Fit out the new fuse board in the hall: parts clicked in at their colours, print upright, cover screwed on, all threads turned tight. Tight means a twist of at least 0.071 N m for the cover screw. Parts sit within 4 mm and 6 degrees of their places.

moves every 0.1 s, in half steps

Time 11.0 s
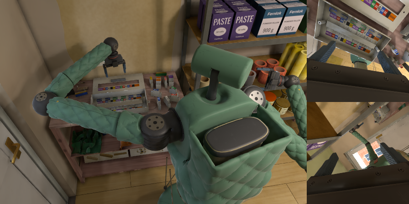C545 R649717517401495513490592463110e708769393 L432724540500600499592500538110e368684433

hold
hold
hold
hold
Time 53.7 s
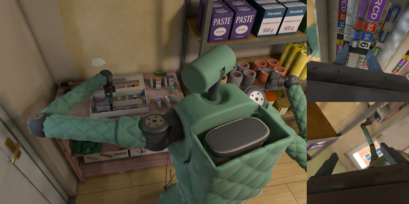C545 R649717516401495513490592463110e709769394 L418771525501600500484500599046e363699413

L501500496
L503492497
L501476496
L501460499
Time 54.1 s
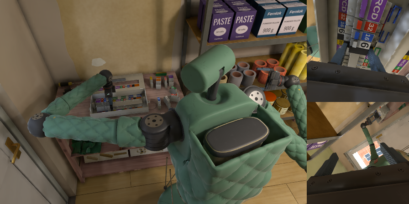C545 R649716516401495513490592463110e708769393 L418770525501600500484500599055e363699413

L510446507e500480511
L522446517500500500509e503476528
L549462539
L576484560
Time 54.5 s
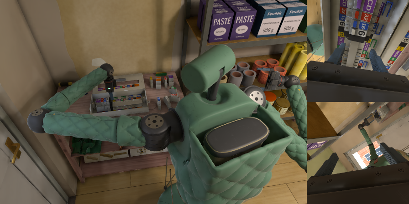C545 R649716516401495513490592463110e708769393 L423761529501600500484500599064e364695418

L597496579
L601498583e539506628
L607496586e545504629
L604496586e554504629
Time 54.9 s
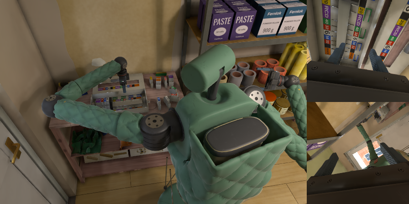C545 R649717516401495513490592463110e708769393 L444760547501600500484500599064e371697444

L608498587
L604498583
L605496584e572508617
L602498584e580506613
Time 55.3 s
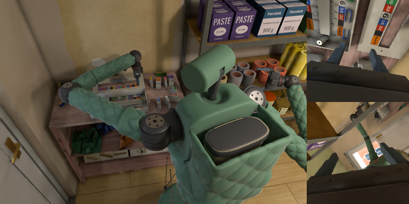C545 R649717516401495513490592463110e708769393 L466761566501600500484501599064e385698469

Re503496506 L601496583e582504607
L594498576e583502598
L569500556e564506571
L542492534
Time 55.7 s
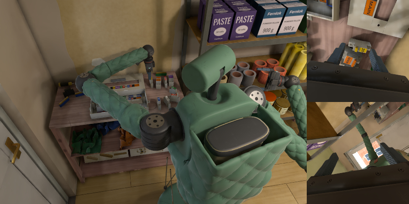C545 R649717516401495513490592463110e708769393 L486761582501600500484501599064e400698488

L517496514
hold
hold
hold
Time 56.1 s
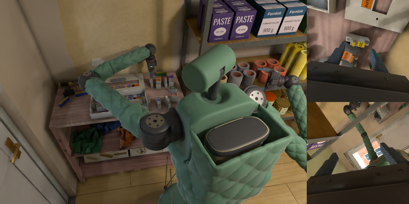C545 R649716516401495513490592463110e708769393 L488760584501600500484500599064e402698490

L504514499501498501500
L507530499500498503500
L504548499
L500554497500500500494
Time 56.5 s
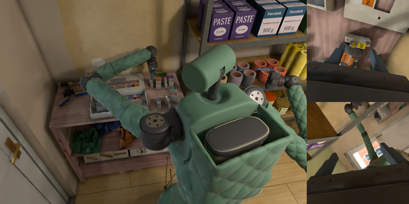C545 R649717516401495513490592463110e708769393 L489766584500600500484500599064e404701491

L497542494
L497518497500500500468
hold
hold
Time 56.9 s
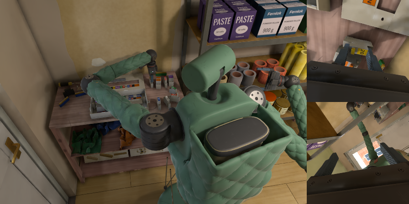C545 R649717516401495513490592463110e708769393 L489772584500600500483500599044e404705491

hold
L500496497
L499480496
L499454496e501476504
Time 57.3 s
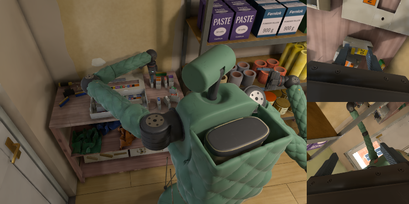C545 R649717516401495513490592463110e708769393 L489771584500600500484500599044e404704491

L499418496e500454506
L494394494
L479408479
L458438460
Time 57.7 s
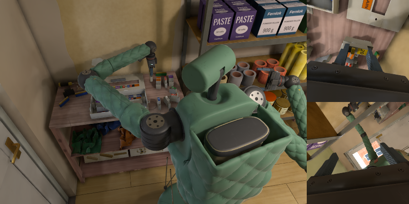C545 R649717516401495513490592463110e708770393 L487754582500600500484500599044e401695489

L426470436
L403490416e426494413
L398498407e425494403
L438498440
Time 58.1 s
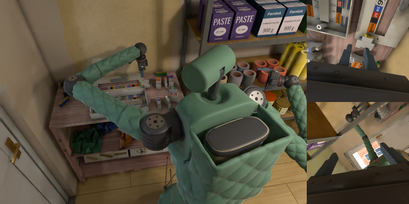C545 R649716516401495513490592463110e708770393 L470750567500600500484500599032e386692472

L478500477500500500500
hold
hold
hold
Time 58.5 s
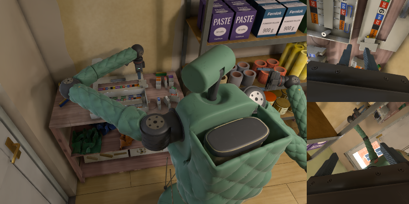C545 R649717516401495513490592463110e709770393 L467750565500600500484500599032e385693469

L497496494
R497496494 L497496494500500500533
hold
hold
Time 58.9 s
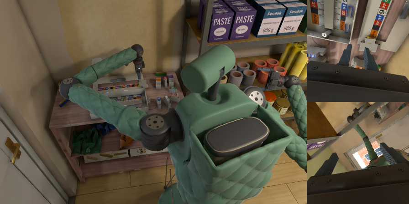C545 R649717516401495513490592463110e708770393 L467750564500600500484500599038e384693469

hold
hold
hold
hold
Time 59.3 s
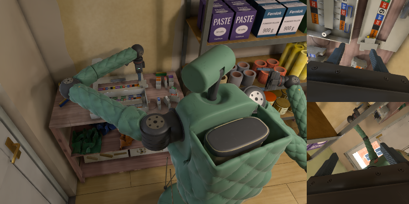C545 R649717516401495513490592463110e708770393 L467750565500600500484500599065e384693469

L499498501503500494500
L499498504503498489500
L498500510503498475500
L500500517506496460500
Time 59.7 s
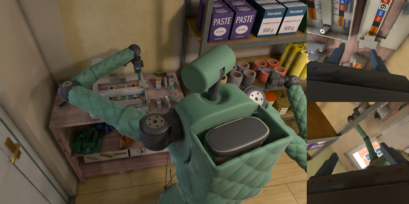C545 R649717516401495513490592463110e708770393 L467750567513599502483500598065e383696467

L500500520510494451500
L500498523512494446500
L500496525512494446500e488560465
L500496528512494446500
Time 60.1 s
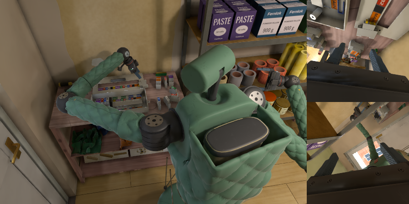C545 R649717516401495513490592463110e708770393 L467750572548587510478500598065e379708458

L498494527515494446500
L497494525515494446500
L496498521512496452500
L496508516510496462500
